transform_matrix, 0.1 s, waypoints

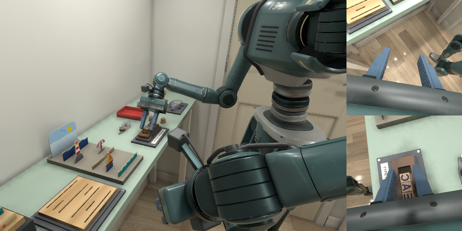R 477 -67 50, 20 61 -77, 96 -30 1, 32. L 364 378 135, 29 -60 -74, -90 -44 0, 52. Base. Camera 381 667 438, -1 -91 -41, -100 -2 5
right matrix: 0.220 0.955 0.197 0.477 0.735 -0.296 0.611 -0.067 0.642 0.011 -0.767 0.050; gripper: 0.032
left matrix: 0.331 -0.897 0.294 0.364 -0.663 -0.443 -0.603 0.378 0.671 0.005 -0.741 0.135; gripper: 0.052
base: 0.000 0.000 0.000

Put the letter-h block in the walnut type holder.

right matrix: 0.220 0.953 0.209 0.477 0.731 -0.303 0.611 -0.067 0.646 0.019 -0.763 0.056
left matrix: 0.331 -0.897 0.294 0.364 -0.663 -0.443 -0.603 0.378 0.671 0.004 -0.741 0.135
